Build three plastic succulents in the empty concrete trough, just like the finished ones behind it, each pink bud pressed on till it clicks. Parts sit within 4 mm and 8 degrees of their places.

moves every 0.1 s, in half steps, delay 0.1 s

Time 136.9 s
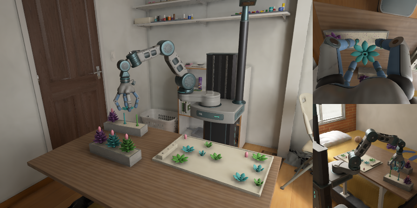C518 R448610584501600499533499405082t500449657i551500657m500551658r449500657e512524609

R479522512
R491514505
hold
hold
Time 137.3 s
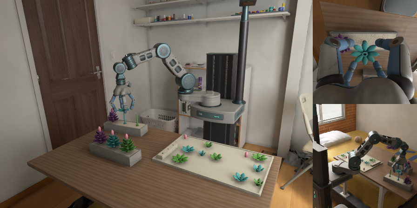C518 R442614588501600500533499405082t500449657i551500657m500551658r449500657e507528609

R502500499
hold
hold
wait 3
R499504498500502500500
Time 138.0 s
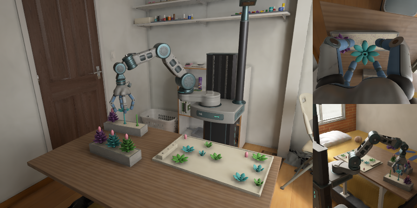C518 R442614588500600500532500405082t500449657i551500657m500551658r449500657e507528609

R499508498
R500510500
R500510500
R500512500
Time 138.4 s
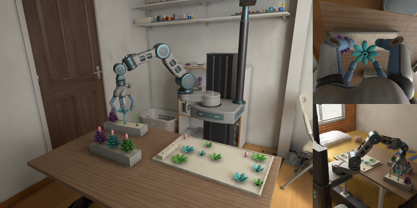C518 R442616588500600500532500405082t500449657i551500657m500551658r449500657e507528609

R502514499
R502516499
R500518500
R500526500
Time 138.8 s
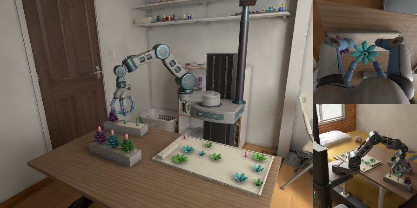C518 R442619587500600500532500405082t500449657i551500657m500551658r449500657e506529609

R500534500e491512505
R500540500
R501540502
R500538500
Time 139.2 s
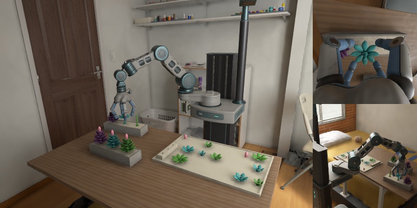C518 R442627588501600500532500405082t500449657i551500657m500551658r449500657e504531609

R500534500
R500524500
R502512499
R502506499
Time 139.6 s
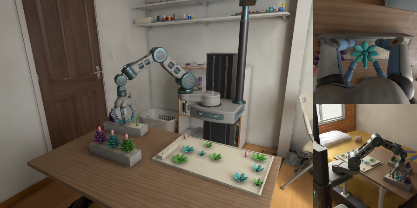C518 R442633588501600500532500405082t500449657i551500657m500551658r449500657e502533608

R500504500t500502500i496500499m500496499r503500499
Rt500501500i499500500m500499500r501500500
Rt500499500i501500500m500501500r499500500
Rt500497500i503500500m500503500r497500500
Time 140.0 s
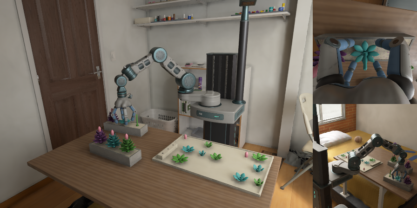C518 R442634588500600500532500405083t500449657i551500657m500551658r449500657e502534608

Rt500495500i505500500m500505500r495500500
Rt500494500i506500500m500506500r495500500
Rt500496500i504500500m500504500
hold
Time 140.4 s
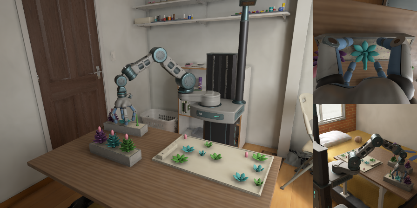C518 R442634588500600500532500405093t500444657i556500657m500556658r444500657e502534608

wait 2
R500484500
R502464499
R502440496
R511424491t500505500i495500500m500495500r505500500
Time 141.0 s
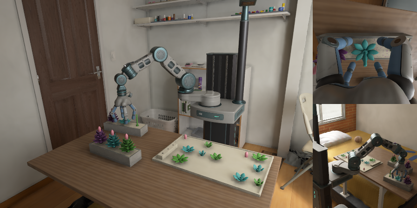C518 R442630587500600500532500405095t500443657i557500657m500557658r443500657e503532609

R532424475
R553436456t500505500i495500500m500495500r505500500
R569458440501498497500t500505500i495500500m500495500r505500500
R580480430501496497500t500505500i495500500m500495500r505500500
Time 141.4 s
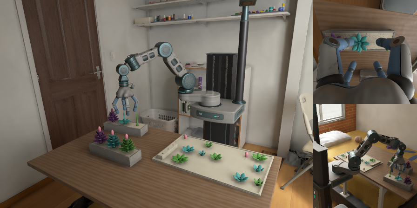C518 R449615582500600500531500405087t500447657i553500657m500553658r447500657e511525608

R585496427t500501500i498500500m500498500r502500500
R586506428499498498500t500503499i494500499m500494499r505500499
R584514429t500502500i497500500m500497500r502500500
R584518429498498497500t500504500i495500499m500495499r505500499e526496481
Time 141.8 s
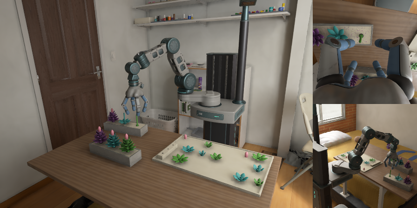C518 R467613567500600500533500406079t500451657i549500657m500549658r451500657e522520604

R584520429498496497500t500501500i498500500r502500500
R582520430t500499500i501500500m500501500r499500500
R583520428499498498500r498500501
R583522428501496497500
